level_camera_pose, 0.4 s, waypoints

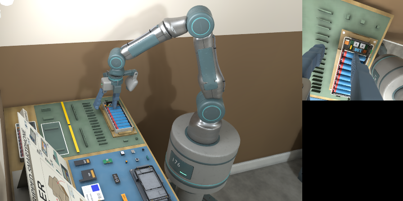R -64 918 1306, -1 100 1, 93 1 38, 71. Base. Camera 958, 7 55 83, 99 -13 0
R484730577499600501593501538071 B500500500

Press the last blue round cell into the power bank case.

R484728576500600500593500538071
